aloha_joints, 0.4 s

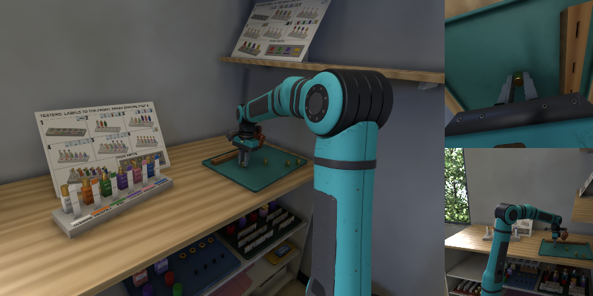R joints 8 12 99 0 69 58, 749 -100 30, 0 0 -100, 91 41 0, 19. Camera -93 339 488, 86 -34 -38, -35 -94 5
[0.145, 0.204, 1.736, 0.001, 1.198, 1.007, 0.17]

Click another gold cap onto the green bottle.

[0.135, 0.181, 1.674, 0.001, 1.284, 1.017, 0.00]
